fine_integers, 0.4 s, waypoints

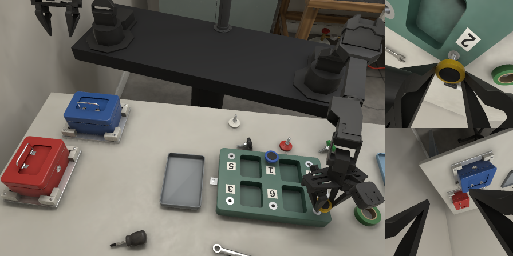R 395 -413 233, 53 13 -84, -16 99 6, 66. L 650 466 80, 34 12 -93, -52 85 -8, 37. Camera 1025 223 748, -60 -18 -78, -31 95 2
39537,-41303,23264,-1887,25650,1325,6600,65000,46568,8042,-7714,26581,315,3706

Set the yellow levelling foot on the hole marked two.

39506,-41305,23276,-1886,25657,1324,6600,65057,46436,8039,-4595,27239,-247,2705
